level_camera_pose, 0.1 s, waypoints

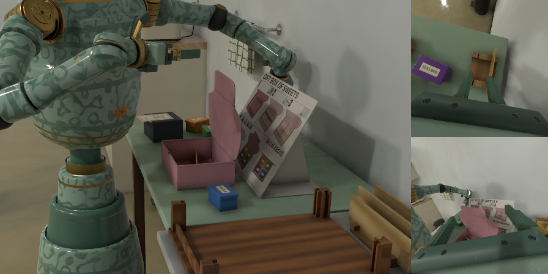R -65 227 1407, 66 9 75, 75 -2 -66, 110. L 249 530 2102, -12 88 45, 97 0 25, 32. Base. Camera 1412, 0 30 95, 100 -1 0
R484557602566509575575498434110 L562633775488588545597500525032 B500500500

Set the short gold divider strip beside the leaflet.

L566636775488589545597500524032
